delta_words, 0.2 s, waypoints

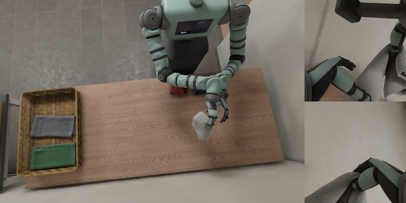R 267 825 47, -15 67 -73, -13 -74 -66, 5, tips 12 32 103, 18 49 105, 4 49 105. L 339 924 102, -58 35 -74, -71 23 67, 77, tips 12 6 104, 17 -84 105, 3 -84 105. Base. Camera 1186, -1 98 20, 100 1 0

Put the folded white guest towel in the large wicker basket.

R right 0 close 5t502512496i499491497m499497499 L left 14 down 8 near 17 open 1t500501500i500500500m500499500 B500500500
